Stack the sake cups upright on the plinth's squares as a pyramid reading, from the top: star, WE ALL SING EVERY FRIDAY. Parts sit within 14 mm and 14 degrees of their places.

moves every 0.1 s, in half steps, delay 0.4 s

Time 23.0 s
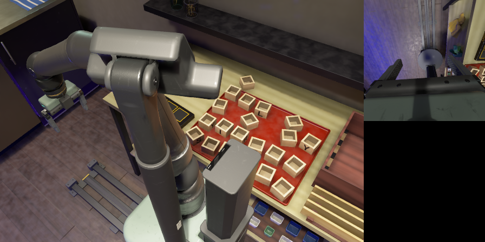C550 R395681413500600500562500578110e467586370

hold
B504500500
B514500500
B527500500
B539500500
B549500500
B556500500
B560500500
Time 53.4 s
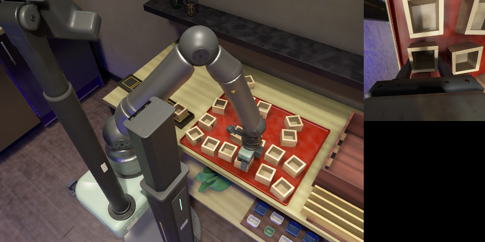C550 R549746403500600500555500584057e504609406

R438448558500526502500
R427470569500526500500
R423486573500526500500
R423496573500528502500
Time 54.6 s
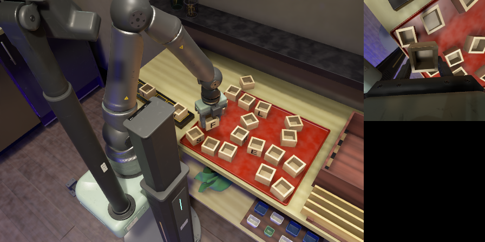C550 R513721437501600499591500542057e464588416

R422502575502528500500
R422502575502526502500
R420504575500528502500
R421504573500528500500
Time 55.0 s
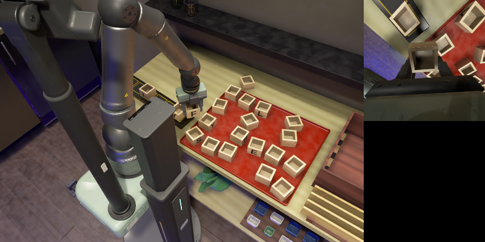C550 R496721453501600499597499522057e456588420

R420502575502526500500
R420502575502526502500
R422504575500528502500
R423504573500528500500
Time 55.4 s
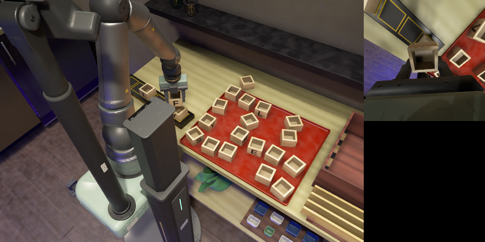C550 R478722470500600499600500501057e449589427

R423504573500526500500
R421502573500526500500
R420502575502528500500
R420504575502528500500
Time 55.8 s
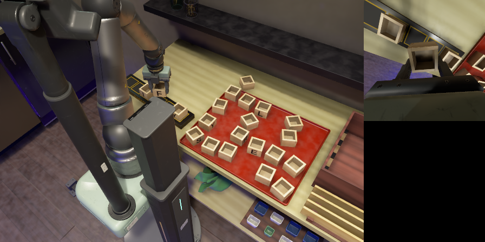C550 R460723487500600499598500481057e441592435

R422506575500526502500
R423510573500526500500
R425520571502526500500
R429532567502526500500
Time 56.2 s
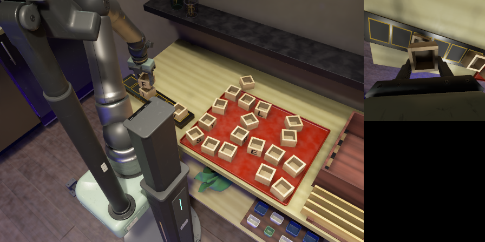C550 R442723503501600499592499461057e431597444

R445542553502522500500
R467548531502518500500
R485538515502512502500
hold
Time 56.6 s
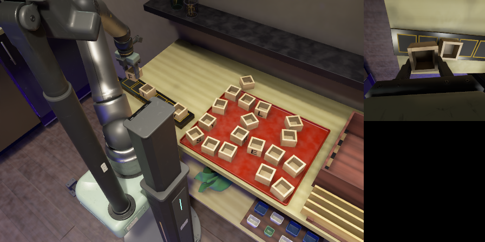C550 R425726520500600499582499443057e420606454

R500502500500500500500
hold
hold
R500520500
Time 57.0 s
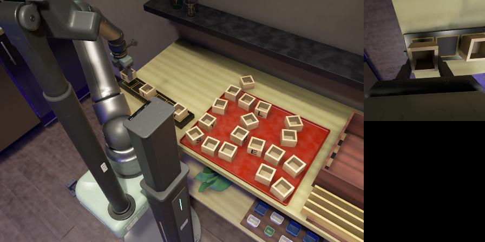C550 R416735528500600500573500432057e414615461

R500538502
R500536502
R500520500
R500510500
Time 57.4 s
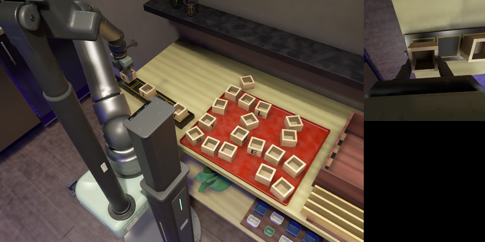C550 R416736528500600500573500431057e414615462

R500506500500500500527
hold
hold
hold
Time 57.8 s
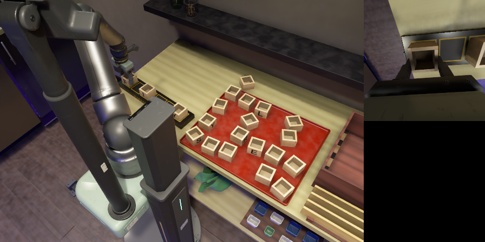C550 R416742528500600500573500432057e413619465

R500496500
R500476500
R502450498
R511428491e519456466
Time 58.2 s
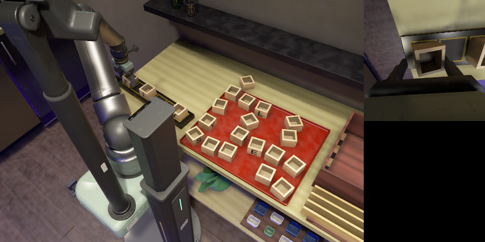C550 R416743528500600500573500432084e413619465

R526418482
R552436465
R571462451500498500484
R582484444
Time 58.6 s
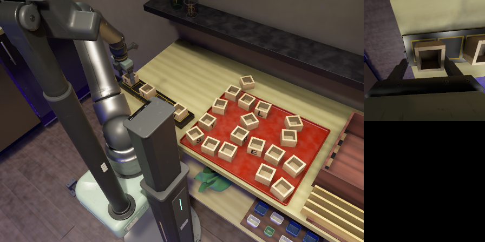C550 R416738528500600500573500431084e413616462

R584498440
R584504440498498500500
R584506442
R584506442
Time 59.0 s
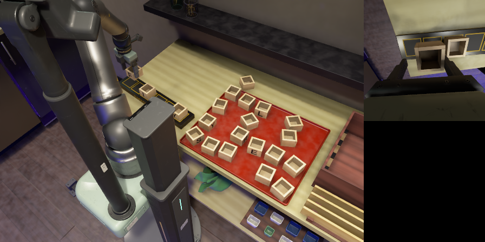C550 R427724521500600500573500432076e421605453

R584506442
R584506440500498500500
R584506440
R584506440
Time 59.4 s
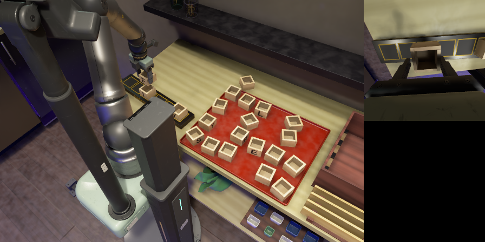C550 R446724507500600500574500433068e430599447

R584506442
R584506440498498500500
R584506442
R584506442500498498500
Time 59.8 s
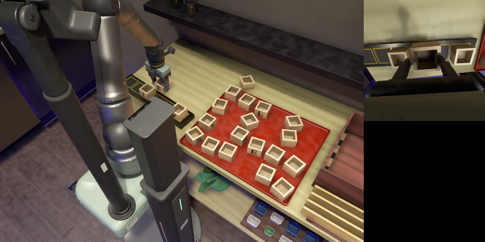C550 R465725494499600500575500434068e440596443

R584506440
R584506440
R584506442500498500500
R584506442
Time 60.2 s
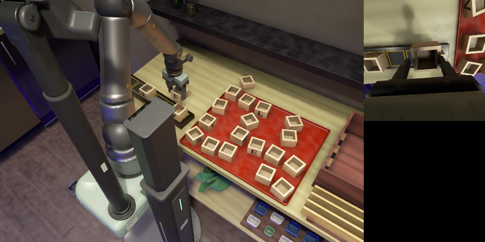C550 R483727480499600500575500434068e450595440

R584506442
R584506442
R586506440
R584506440500498500500
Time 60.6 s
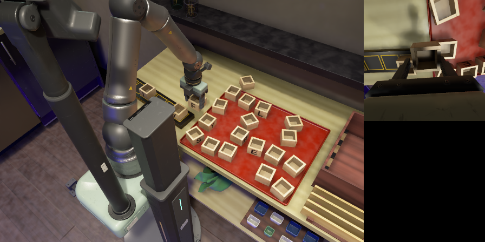C550 R502728467500600500576500436068e461595437

R582506442
R582506444498498498500
R577506447
R563504456
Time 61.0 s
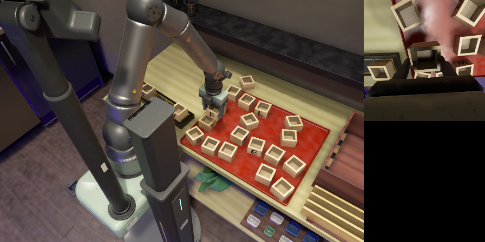C550 R521730454500600500577500436068e472597434

R547504466
R524502482
R506500497
hold
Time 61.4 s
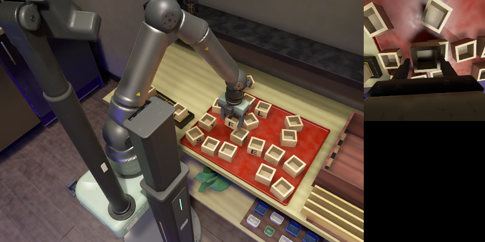C550 R539731441500600499578500437068e484602431

hold
R500500500
R500500500502500500460
R500500500502500500460
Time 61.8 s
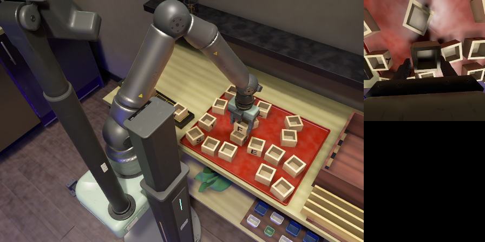C550 R546731436500600499578500437068e488603430

R500500500500500502460
R500500502500500502490
R498500504500500500490
R480498518500500500490
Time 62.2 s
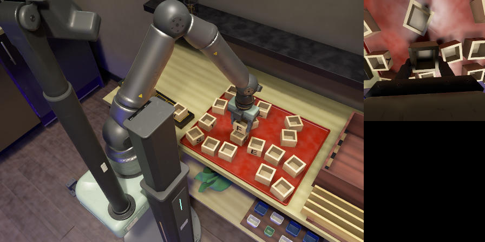C550 R546732436500600500578500437057e488603429

R462498537
R445496553
R431496566
R425496573500502500500
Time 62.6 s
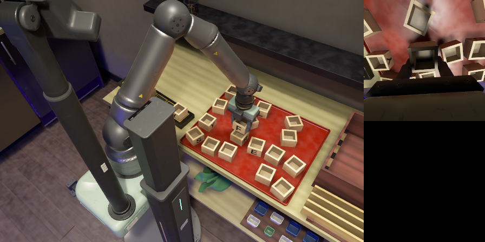C550 R545731437499600500578501437057e488603430

R425496573
R425496573
R425494571
R425494573500502500500
